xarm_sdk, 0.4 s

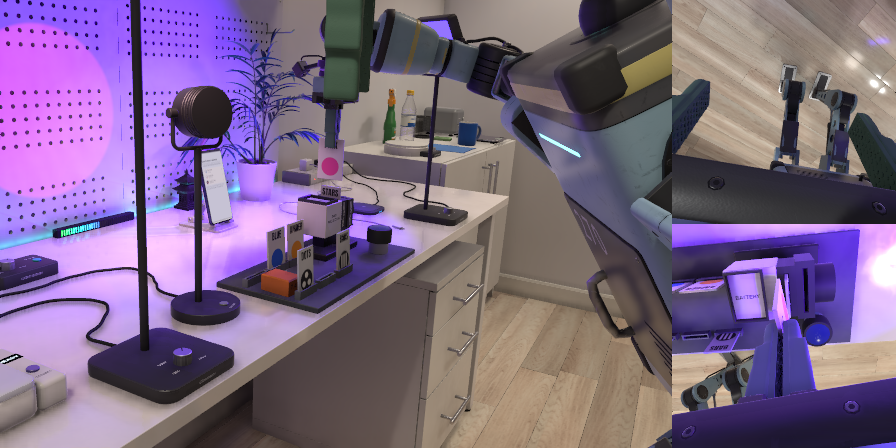R 469 -547 229, 1 1 -100, -26 -97 -1, 2. L 377 221 369, 0 0 -100, 0 -100 0, 110. Base. Camera 341 666 380, 9 -96 -25, -99 -10 5
right.set_servo_cartesian([469.1, -547.0, 228.8, -179.3, -0.4, -14.9])
right.set_gripper_position(15)
left.set_servo_cartesian([377.2, 220.6, 368.9, 180.0, 0.0, 0.0])
left.set_gripper_position(850)
base.move(0.0, 0.0, 0.0)

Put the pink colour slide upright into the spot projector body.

right.set_servo_cartesian([459.4, -571.4, 230.3, -179.5, -0.2, -23.3])
right.set_gripper_position(0)
left.set_servo_cartesian([377.4, 220.9, 368.7, 180.0, 0.0, 0.0])
base.move(-0.1, -0.2, 0.0)
